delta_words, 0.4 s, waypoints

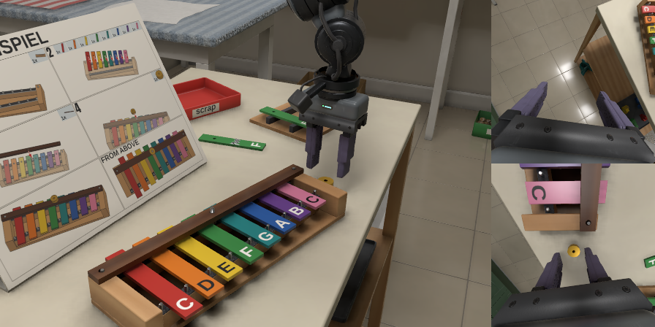R 143 426 815, 0 100 0, -84 0 55, 44. L 362 310 450, -39 91 -17, -49 -5 87, 94. Base. Camera 474, 1 47 88, 100 -2 0

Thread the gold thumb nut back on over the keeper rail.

R left 1 down 34 away 1 tipaway 0 L right 0
